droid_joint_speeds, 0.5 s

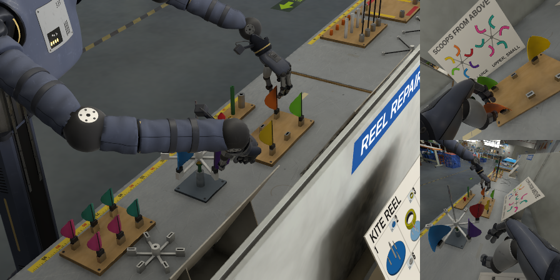R joints 66 20 -78 53 114 -67 -43, 574 -45 209, -40 15 -90, 34 94 0, 33, tips 15 23 124, 24 70 125, 6 70 125, -10 40 66, -21 39 59. L joints 39 60 -58 60 98 -33 -34, 566 499 107, 0 -1 -100, -97 26 0, 16, tips 15 -31 124, 24 -63 125, 7 -62 125, -10 -40 66, -21 -39 60. Torso joints 785. Base. Camera 983 -1290 1139, -29 78 -55, 95 31 -5

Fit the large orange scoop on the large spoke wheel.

[0.00, 0.00, 0.00, 0.00, 0.00, 0.00, 0.00, 0.66, 0.000, 0.000, 0.000, 0.000, 0.000, 0.000, 0.000, 0.000, 0.000, 0.000, 0.000, 0.000, 0.000, 0.000, 0.000, -0.01, -0.03, 0.01, -0.03, 0.01, 0.01, -0.03, 0.90, 0.000, -0.006, 0.000, 0.001, 0.007, 0.001, 0.000, 0.009, 0.000, 0.000, 0.000, 0.000, 0.000, 0.000, 0.000, 0.000, 0.000, 0.000, 0.000]
